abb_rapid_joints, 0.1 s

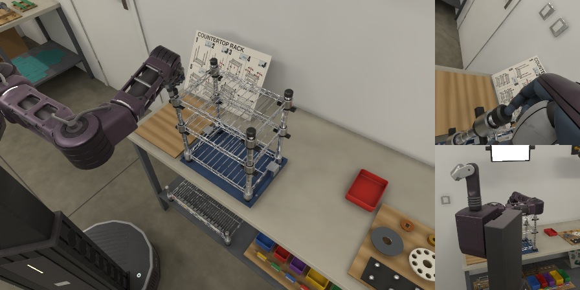R joints 91 142 -87 107 112 -59 -36, 146 -539 387, 5 -1 -100, 100 -7 5, 23, tips 13 14 104, 12 63 104, 5 36 63, -8 34 56, -18 33 50. Torso joints 793. Base. Camera -558 -578 934, 64 -8 -76, -19 -98 -6
MoveAbsJ [90.6,141.8,-87.1,107.4,112.2,-59.4,-36.0], vmax, fine, tool0;
g_MoveTo 23.0;
Set_thumb [13.1,14.1,104.0];
Set_index [11.7,62.9,103.8];
Set_middle [5.3,36.5,62.6];
Set_ring [-8.2,33.7,55.8];
Set_little [-17.9,32.7,50.2];
Set_torso [792.8];
Set_base [0.0,0.0,0.0];

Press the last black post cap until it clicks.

MoveAbsJ [90.3,140.5,-89.9,106.6,110.6,-59.0,-36.0], vmax, fine, tool0;
g_MoveTo 24.1;
Set_thumb [13.2,14.0,104.0];
Set_index [13.7,65.9,106.8];
Set_middle [5.3,36.5,62.7];
Set_ring [-8.4,33.7,56.1];
Set_little [-17.8,32.9,49.6];
Set_torso [791.1];
Set_base [0.1,-0.1,0.0];
